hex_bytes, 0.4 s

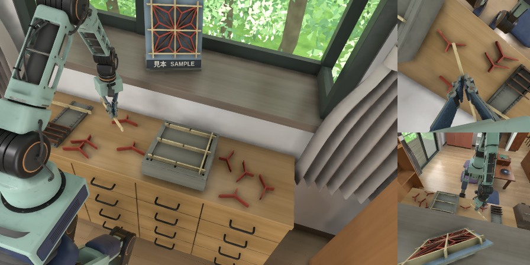R -285 798 902, 0 100 0, -81 0 -58, 5. Base. Camera 934, 8 69 72, 99 -12 0

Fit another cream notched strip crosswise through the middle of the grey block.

C195A07927F7806B08FFF800800800
